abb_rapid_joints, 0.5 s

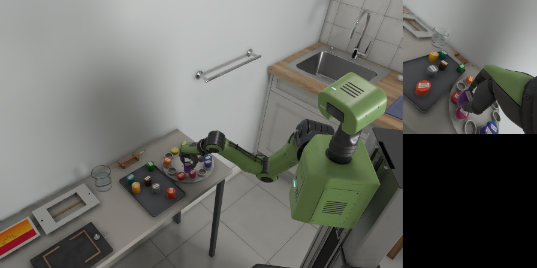R joints 12 21 121 -97 33, 502 -294 112, 7 -3 -100, 86 -50 7, 16, tips 15 25 124, 15 68 125, 7 44 63, -10 42 56. Torso joints 696. Base. Camera 376 678 1117, 6 -76 -65, -99 -11 4
MoveAbsJ [11.6,21.2,121.4,-97.4,32.8], vmax, fine, tool0;
g_MoveTo 16.4;
Set_thumb [15.0,24.9,123.9];
Set_index [15.0,68.4,125.1];
Set_middle [6.7,44.2,62.9];
Set_ring [-10.2,42.4,56.0];
Set_torso [696.0];
Set_base [0.0,0.0,0.0];

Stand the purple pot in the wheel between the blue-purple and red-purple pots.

MoveAbsJ [1.1,30.8,126.9,-99.6,51.4], vmax, fine, tool0;
g_MoveTo 1.0;
Set_thumb [16.1,38.2,120.9];
Set_index [16.7,55.5,122.1];
Set_middle [6.7,43.7,63.5];
Set_ring [-10.2,42.0,56.1];
